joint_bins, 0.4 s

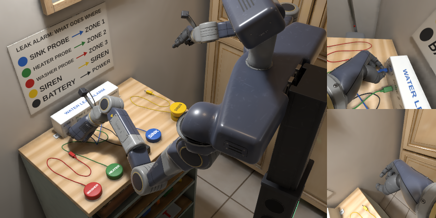R joints 81 91 -91 125 -144 77 -39, 488 -357 226, 67 18 -72, 26 -97 0, 12, tips 15 27 124, 15 66 125, 6 44 74, -10 40 66, -22 39 60. L joints -1 38 -29 69 -22 -78 133, 666 127 42, 69 -27 -67, -12 -96 26, 0, tips 14 -39 123, 16 -60 125, 6 -45 62, -10 -43 56, -22 -42 51. Torso joints 625. Base. Camera -196 806 1072, 40 -62 -67, -85 -53 -2

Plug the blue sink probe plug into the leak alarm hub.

128 128 128 128 128 128 128 33 128 128 128 128 128 128 128 128 128 128 128 128 128 128 128 127 131 129 124 129 129 129 0 127 127 127 128 128 128 128 128 128 128 128 128 128 128 128 128 128 128 128
